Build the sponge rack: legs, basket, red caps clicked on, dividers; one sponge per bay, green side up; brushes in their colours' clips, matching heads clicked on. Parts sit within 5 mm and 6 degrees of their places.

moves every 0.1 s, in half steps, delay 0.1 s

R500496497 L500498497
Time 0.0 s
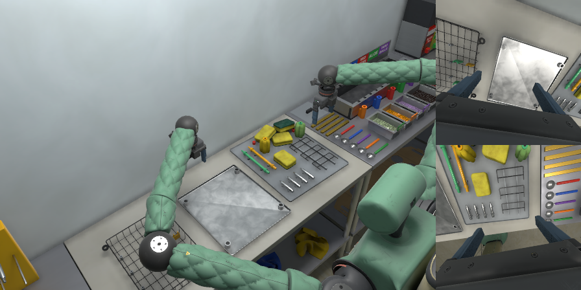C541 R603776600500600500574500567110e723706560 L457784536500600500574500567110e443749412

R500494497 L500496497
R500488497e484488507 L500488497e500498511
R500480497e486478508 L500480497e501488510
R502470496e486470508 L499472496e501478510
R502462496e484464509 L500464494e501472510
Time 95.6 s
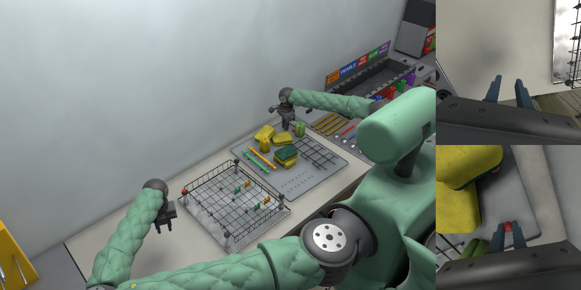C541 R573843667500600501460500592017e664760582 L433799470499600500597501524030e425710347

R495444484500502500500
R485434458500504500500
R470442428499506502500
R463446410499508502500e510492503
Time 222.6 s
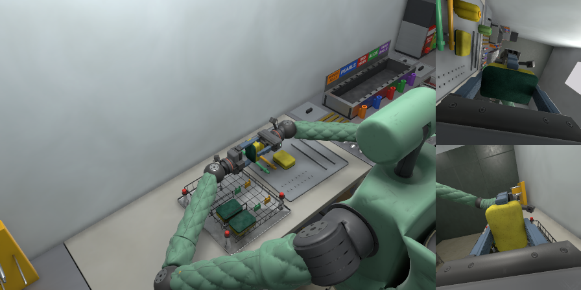C541 R520787562422500438438500578062e686781567 L523787564578500562500400500096e448789407

hold
R500496497500500500505 L500498497500500500493
L500498497500500500504
hold
L501496496500500500508
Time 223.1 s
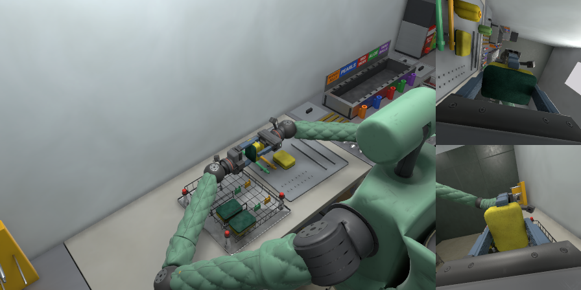C541 R520787562422500438438500578067e686781567 L523787564578500562500400500092e448789407

hold
L500496497502500501490
L500496497502500501497
R500498497500500500497
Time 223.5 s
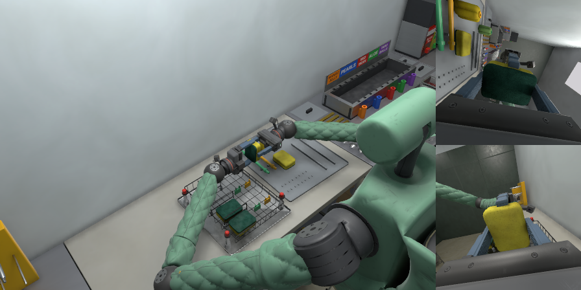C541 R520787562422500437437500578069e686781567 L523787564578500562500400500093e448789407

hold
R500496497500500500523 L500496497500500500494
hold
hold
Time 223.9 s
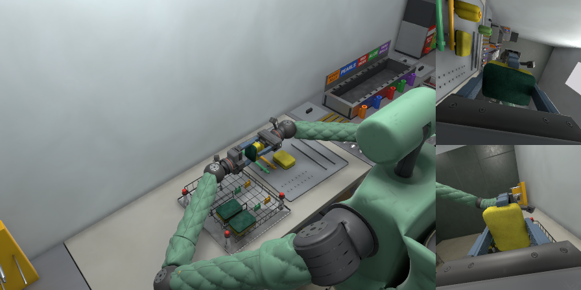C541 R520787562422500437437500578077e686781567 L522787564578501562500400500092e447789407

hold
hold
hold
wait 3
R520498513e500520487 L500496497500500500497
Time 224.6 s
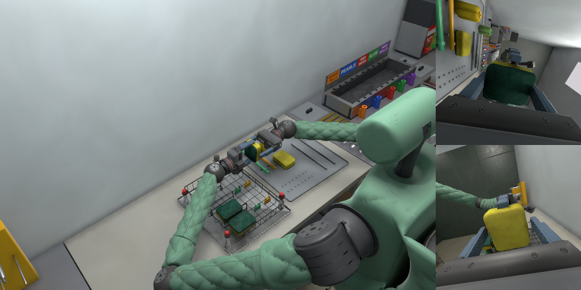C541 R520787562422500437437500578092e686781567 L522787564578501562500400500086e447789407

R539500531500502497500e517530475 L500496497500500500508
R549512541498512483500e536510480
R547522544496522469504e550470501 L501496496500500500510
R541534545494532455500e556428523
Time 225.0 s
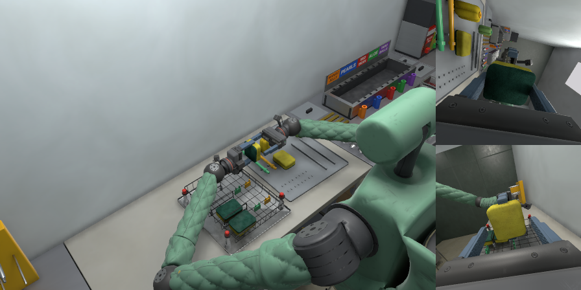C541 R526788568420503440440503580092e692783564 L522787564578501562500400501085e447789407

R534542541493538447500e549402535 L496500495499500502490
R530540539493538447500e533394539 L483504486494500508500
R530538536495536451500 L467510474488500516500
R530536533494534452500 L457518467480500525500e451422492
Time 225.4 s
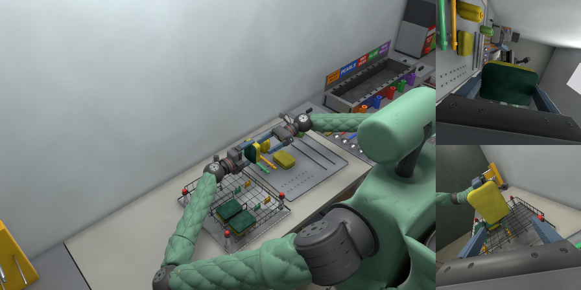C541 R534797577413531461467524591096e704764569 L521787563578504562503400503094e445786406

R531536532494534452500 L455526467472500536500e447408499
R534534531494534452500 L450532466466502544500e452406506
R535536533495536451500 L448536462462502549500e464418510
R537538534493538447500 L442536460459500552500e468414518
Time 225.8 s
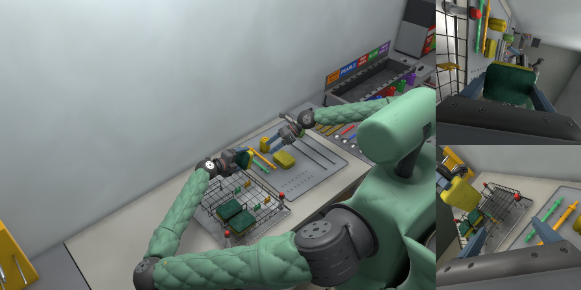C541 R541805585421558480501534594096e706745575 L512793557574534558526406521086e434768404

R540538536493538447500 L440538456457500552500e471406528
R543540539493540444500 L433538453454500556500e476402540
R545540537493542441500 L428536452453500557500e486410550
R547540534493544441500 L428534449455500558500e494420556
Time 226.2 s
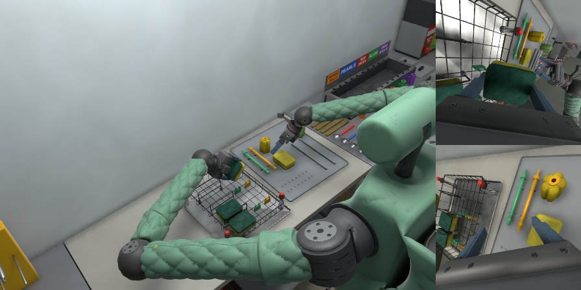C541 R550814593446584495540530586096e702737579 L499802548552575541558434547085e427747407

R548538533493542441500 L428532449455500558500e502434565
R549538531493542441500 L429530447453500557500e509444573
R538536522494532452500 L444532459462502546500e512464565
R524538511496520469500 L464536472475502529500e513486551
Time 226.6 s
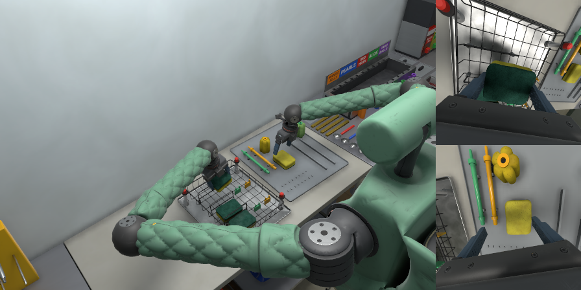C541 R560823601485599502574510567096e690735584 L483810538515598512576481562085e426731417

R512528501497510485500 L487526485487500513500e509502530
L497510490495500506500
hold
hold
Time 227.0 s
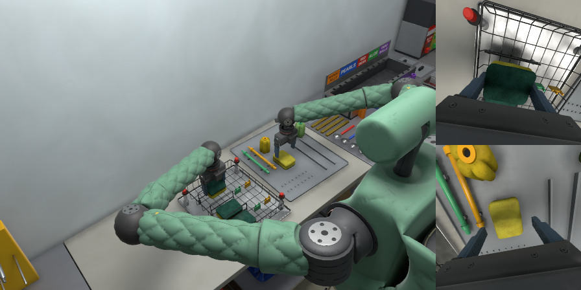C541 R563829603500600500581500559096e684736585 L478816534500600500578500563085e428729422

R500498497
hold
hold
hold
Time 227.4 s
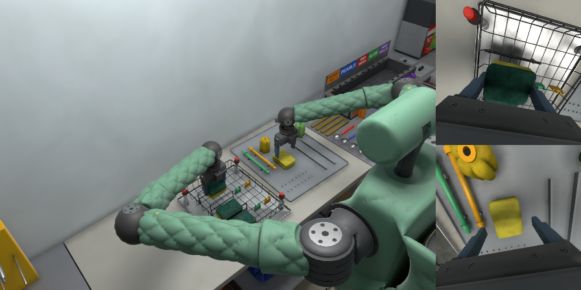C541 R564829603500600500580500559096e684736585 L478815534500600500578500562085e428729422

hold
hold
hold
R503514492500502500500 L500520497
R506532489501504498500 L501542496
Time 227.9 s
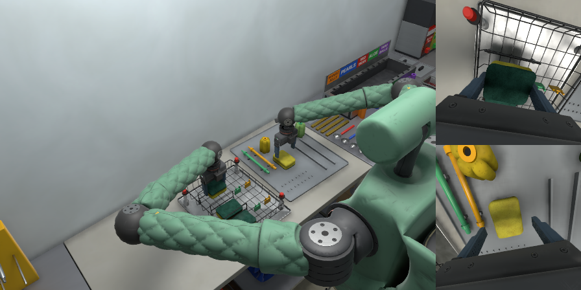C541 R563830603500600500580500559096e684736585 L478816534500600500578500562085e428729422

R505542491 L501554496
R501540496 L502552497
R500536497 L502540494501496498500
R500528497502500501500 L503526492501492498500
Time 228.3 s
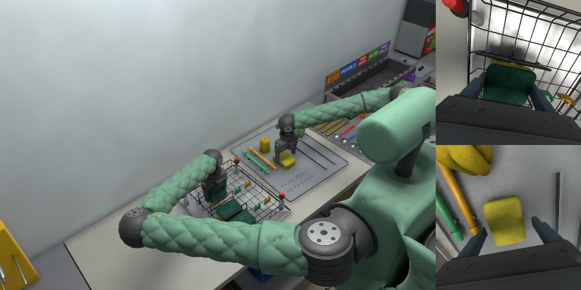C541 R564839602501600500581499558096e683740585 L479827534500600499578500563085e429735423

R501516496 L503518492500490500500e505512509
L503516492500492500500
L502510494
hold
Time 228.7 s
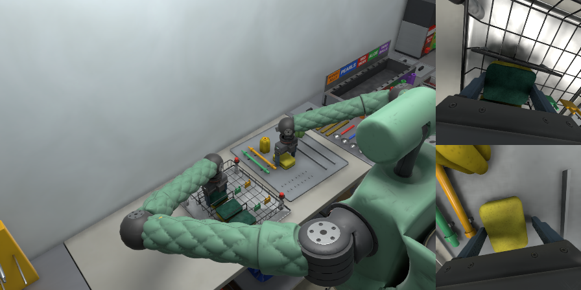C541 R564842602500600501581499558096e682742584 L479832533501600500574500567085e429737423

hold
R498496499500500500462
hold
R500496497
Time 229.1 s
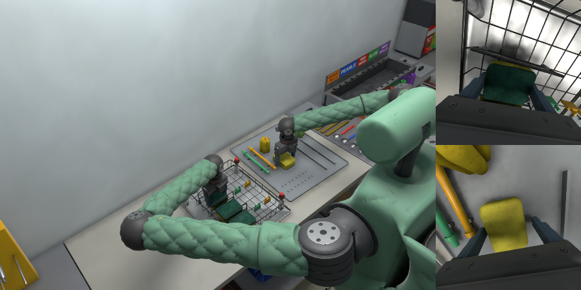C541 R564842602500600500581499558096e682742584 L479832533501600500574500567085e429738423

hold
hold
hold
hold
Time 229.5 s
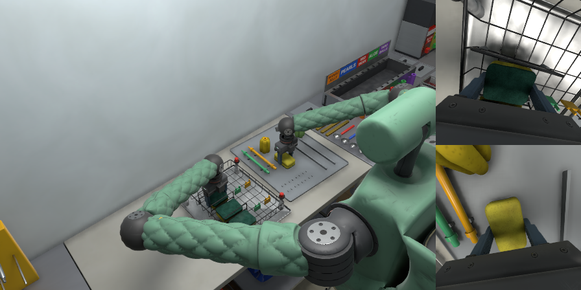C541 R564842602500600500581500558060e682742584 L479832533501600500574500567085e429738423

hold
hold
R496470495500498503500 L500500497
R490444490503492510500 L500500497500500500525
R472434478503480528500
